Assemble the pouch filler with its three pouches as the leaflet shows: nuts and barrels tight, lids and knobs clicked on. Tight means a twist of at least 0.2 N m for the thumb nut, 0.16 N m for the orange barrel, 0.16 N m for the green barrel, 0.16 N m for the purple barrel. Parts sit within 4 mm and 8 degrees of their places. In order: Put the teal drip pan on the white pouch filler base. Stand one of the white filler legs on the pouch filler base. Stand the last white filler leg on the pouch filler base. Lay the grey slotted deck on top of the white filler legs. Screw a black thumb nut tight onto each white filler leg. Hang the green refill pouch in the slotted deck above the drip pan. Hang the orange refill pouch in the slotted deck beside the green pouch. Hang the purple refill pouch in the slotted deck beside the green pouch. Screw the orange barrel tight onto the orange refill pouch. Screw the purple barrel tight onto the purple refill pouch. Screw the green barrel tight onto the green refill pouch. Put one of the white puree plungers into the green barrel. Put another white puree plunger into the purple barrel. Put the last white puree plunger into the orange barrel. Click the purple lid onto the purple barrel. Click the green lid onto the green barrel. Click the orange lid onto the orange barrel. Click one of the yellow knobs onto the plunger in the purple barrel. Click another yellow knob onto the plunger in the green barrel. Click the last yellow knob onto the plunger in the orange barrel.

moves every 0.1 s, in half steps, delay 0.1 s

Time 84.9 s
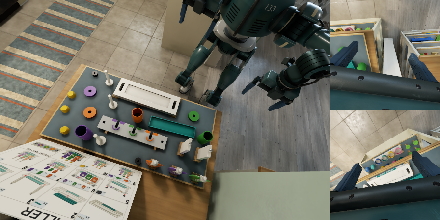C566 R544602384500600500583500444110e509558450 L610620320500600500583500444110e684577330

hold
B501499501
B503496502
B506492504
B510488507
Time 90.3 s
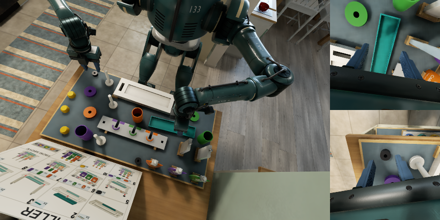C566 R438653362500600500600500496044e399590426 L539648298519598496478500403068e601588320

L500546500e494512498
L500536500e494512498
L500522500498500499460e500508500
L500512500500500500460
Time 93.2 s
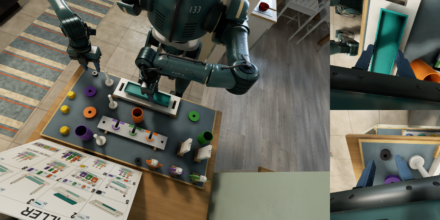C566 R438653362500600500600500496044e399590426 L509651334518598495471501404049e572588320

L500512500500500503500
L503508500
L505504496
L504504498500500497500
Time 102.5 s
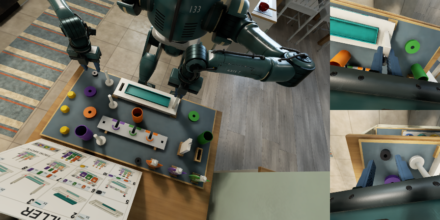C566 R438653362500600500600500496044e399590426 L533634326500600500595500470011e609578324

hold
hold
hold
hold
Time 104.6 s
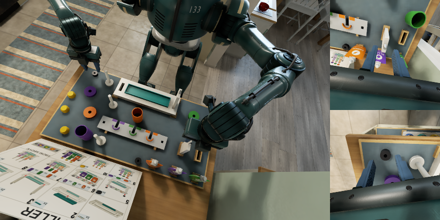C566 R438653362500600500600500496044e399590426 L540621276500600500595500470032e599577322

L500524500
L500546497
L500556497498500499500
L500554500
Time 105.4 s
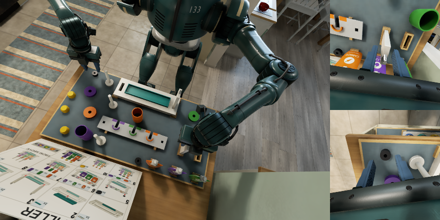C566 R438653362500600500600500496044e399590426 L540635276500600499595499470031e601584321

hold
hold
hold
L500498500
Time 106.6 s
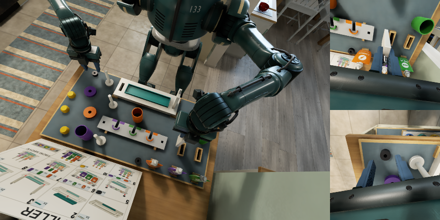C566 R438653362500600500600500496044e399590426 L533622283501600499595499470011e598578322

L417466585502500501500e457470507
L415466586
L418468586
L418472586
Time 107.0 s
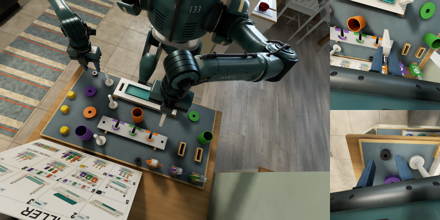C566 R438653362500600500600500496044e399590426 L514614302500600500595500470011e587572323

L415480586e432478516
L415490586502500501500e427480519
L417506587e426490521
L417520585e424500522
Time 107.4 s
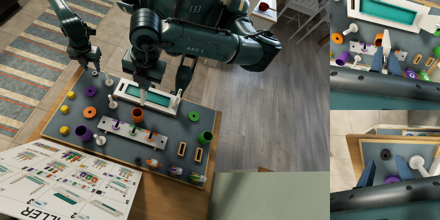C566 R438653362500600500600500496044e399589426 L498610319500600500595500470011e572567326

L418532583e423508524
L423542579e426514526
L436548567e436518524
L448550554e450520519
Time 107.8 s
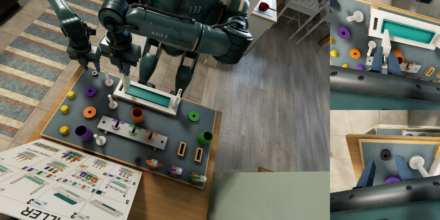C566 R438653362500600500600500496044e399590426 L478619339500600500595500470011e554568331

L467540533
L485526516
L495514506
hold
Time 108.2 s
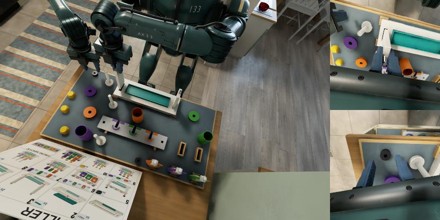C566 R438653362500600500600500496044e399589426 L472626346500600500595500470011e546572334

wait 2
L500502500
L498506499
L498510499498500499500
L498510499
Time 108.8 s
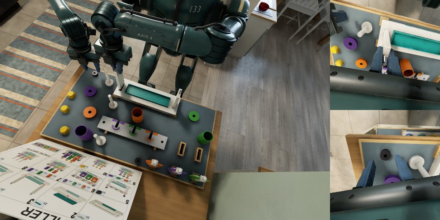C566 R438653362500600500600500496044e399589426 L471627346500600500595500470011e546573334

L500510500
L500510500
L500512500
L500512500
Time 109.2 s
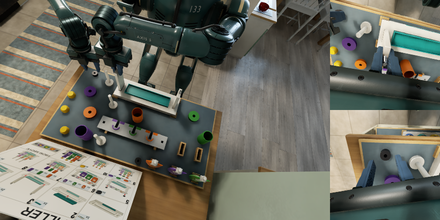C566 R438653362500600500600500496044e399589426 L471630345501600500595499470011e546574334

L500510500
L500510500
L500510500
L500510500
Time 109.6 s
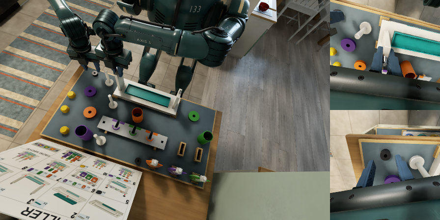C566 R438653362500600500600500496044e399589426 L471632345500600500595500470011e545575334

L500510500
L500508500
hold
hold
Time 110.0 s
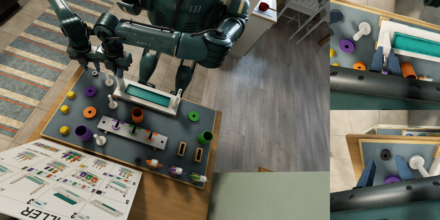C566 R438653362500600500600500496044e399589426 L471634345501600500595499470011e545576333

L500502500500500500513
hold
hold
hold
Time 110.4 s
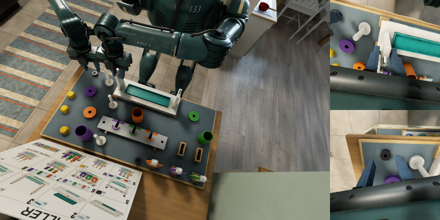C566 R438653362500600500600500496044e399589426 L471635345501600500595499470024e545576333

L500496500
L500486500
L500472500
L501454498500502500500
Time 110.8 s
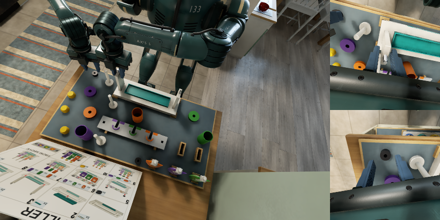C566 R438653362500600500600500496044e399589426 L471632345500600500595500470024e545576333

L505440486500510500500
L515438468500526500500e517472501
L526450444500544500540
L538474418500564500540
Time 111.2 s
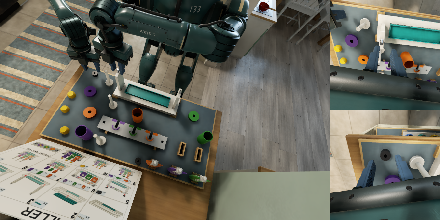C566 R438653362500600500600500496044e399590426 L473621342500600500592500461024e548571334

L545502400500578500540
L548528396500584500540
L548544396500586500500e542536469
L549552394500586497500e538534477
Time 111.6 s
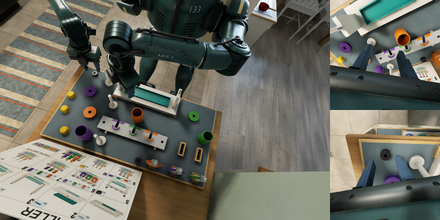C566 R438653362500600500600500496044e399590426 L482621322499600500557500418054e557575327

L547558397498584499500e529538479
L543562402500580500500
L538566415500570500500
L528572438498550499500
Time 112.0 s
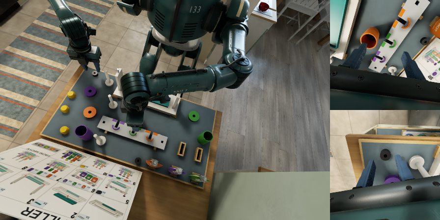C566 R438653362500600500600500496044e399590426 L493633299500600501497501400076e564584323

L517570462497532500500
L508554483497516500500
L502534494
hold
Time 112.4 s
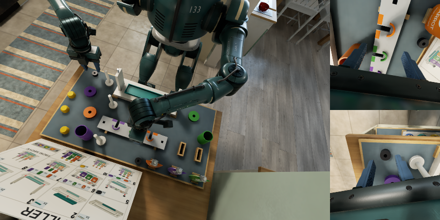C566 R438653362500600500600500496044e399590426 L497649289500600500470500405076e566592321

L499502502
hold
hold
L499516502
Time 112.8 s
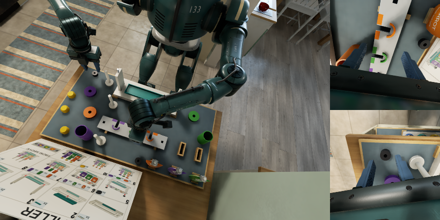C566 R438653362500600500600500496044e399590426 L497650289500600500470500404076e566593321

L500532503501500498500e497512500
L500540503e499514502
L500538500e497516500
L500530500e498512499
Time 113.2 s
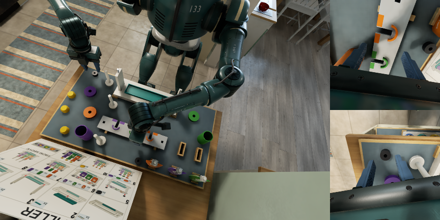C566 R438653362500600500600500496044e399589426 L497656290500600500470500404076e565596321

L500518500500500500460e497508500
L499508502500500500460
L500502500500500500460
L500500500500500500460
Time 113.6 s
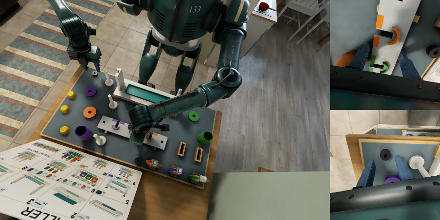C566 R438653362500600500600500496044e399590426 L497660290501600500470500404059e565598321

L500500500500500500460
L500500500500500500490
L500498500500500500490
L500490500500500500490
L500476500
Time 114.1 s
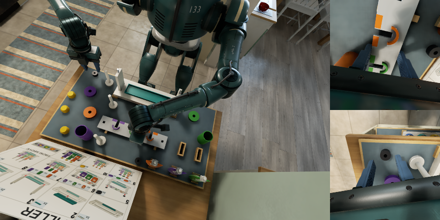C566 R438653362500600500600500496044e399590426 L497660290501600500470501404055e565598321

L500452500
L500428503
L504410511
L509404525e520448500
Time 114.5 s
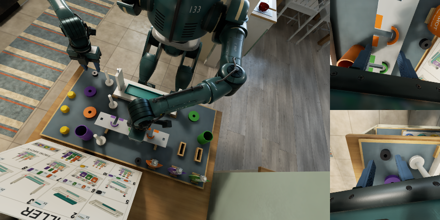C566 R438653362500600500600500496044e399590426 L497647290501600500470500404055e566593321

L516408548e531446499
L521418567e541454499
L526430581502500501500e546458500
L530438592
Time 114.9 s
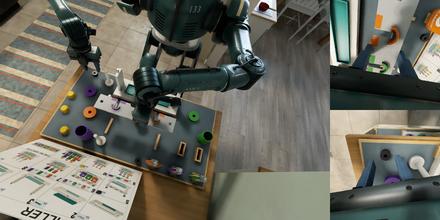C566 R438653362500600500600500496044e399590426 L501628302500600500470500404055e572582321

L532452599
L532466599
L530486589
L524502574
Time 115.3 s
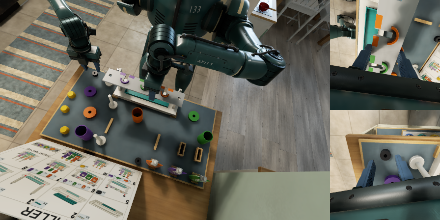C566 R438653362500600500600500496044e399590426 L508619323500600500470500404055e582576322

L515512549e513498500
L508514529e507498501
L503510512
hold
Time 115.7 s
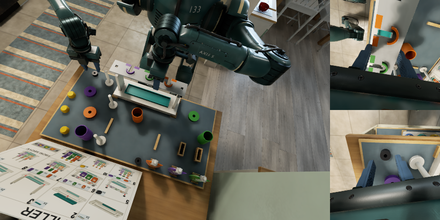C566 R438653362500600500600500496044e399590426 L511621333500600500471500404055e585575322

hold
hold
L499502502
L499506502
L500510500500502500500
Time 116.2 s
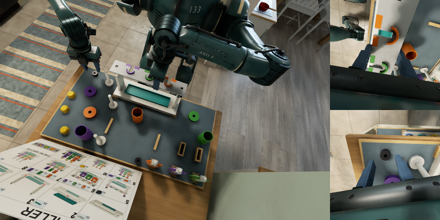C566 R438653362500600500600500496044e399590426 L511621333500600501471501404055e585575322

L500512500
L500510500
L498510499
L500510500
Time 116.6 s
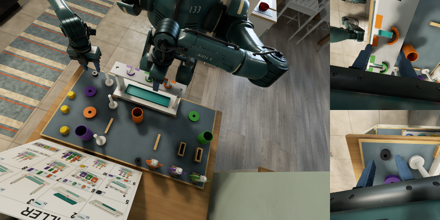C566 R438653362500600500600500496044e399590426 L511624333500600501470501405055e585576321

L500510500
L500510500
L500510500
L500510500
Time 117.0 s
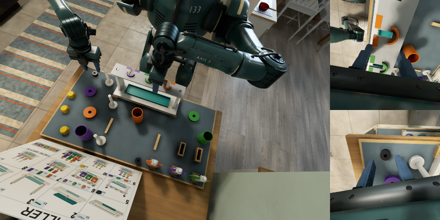C566 R438653362500600500600500496044e399590426 L511626333500600501470501405055e585578321

L500512500
L500512500
L500508500
hold
